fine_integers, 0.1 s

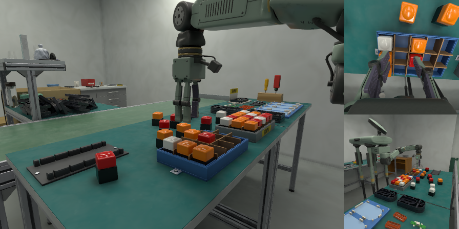R 565 270 131, -1 0 -100, 10 -100 0, 52. Base. Camera 246 697 241, 65 -73 -21, -74 -67 0
56526,27038,13108,31358,1564,-105,5210,0,0,0

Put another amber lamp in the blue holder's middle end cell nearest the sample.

61309,24229,13008,31315,2247,-104,5210,7,10,0
